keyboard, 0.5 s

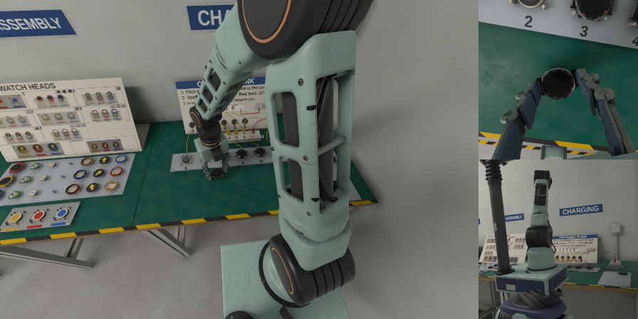R -89 585 387, 1 100 0, 86 -1 51, 56. Base. Camera 650, 0 79 61, 100 0 0

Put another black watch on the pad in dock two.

> a59 f4 w84 e20 x10
